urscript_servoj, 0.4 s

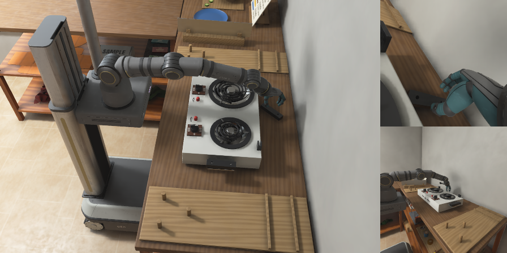R joints 7 72 20 36 -3 34 -23, 739 40 56, 9 3 -100, 95 29 10, 37, tips 13 14 104, 18 64 105, 4 64 106. Torso joints 551. Base. Camera 479 -1096 1140, -6 67 -74, 100 9 0
servoj([0.1293, 1.2482, 0.3407, 0.6252, -0.0545, 0.5874, -0.3951])
rq_move(138)
set_thumb([0.013, 0.014, 0.104])
set_index([0.018, 0.064, 0.105])
set_middle([0.004, 0.064, 0.106])
set_torso([0.551])
set_base([0.000, 0.000, 0.0000])

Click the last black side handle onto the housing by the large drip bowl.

servoj([0.1315, 1.2958, 0.3448, 0.6361, -0.0528, 0.5326, -0.4129])
rq_move(88)
set_thumb([0.013, 0.007, 0.104])
set_index([0.018, 0.072, 0.105])
set_middle([0.003, 0.072, 0.105])
